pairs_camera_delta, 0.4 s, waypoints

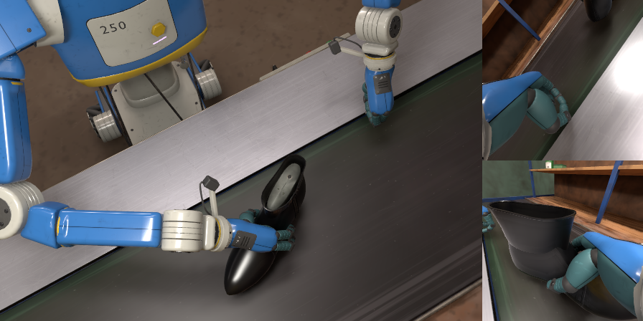R 61 123 1115, 35 -17 92, 86 45 -24, 59, tips 15 11 124, 21 85 125, 4 85 126. L 288 -103 1243, 5 33 94, -22 -92 33, 0, tips 18 -39 106, 19 -50 108, 7 -44 67. Camera 1150, -6 -39 -92

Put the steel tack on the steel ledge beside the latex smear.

R: position x=-1 y=-1 z=-3 rotation rx=-0.1 ry=+0.1 rz=+0.0 grip=-15 thumb thumb_x=+5 thumb_y=+36 thumb_z=-8 index index_x=+0 index_y=-25 index_z=-4 middle middle_x=+1 middle_y=-14 middle_z=-2 | L: position x=-12 y=-46 z=+28 rotation rx=+1.8 ry=-0.7 rz=+0.1 thumb thumb_x=+1 thumb_y=-2 thumb_z=+0 index index_x=+0 index_y=+2 index_z=-2 middle middle_x=+0 middle_y=+0 middle_z=+0
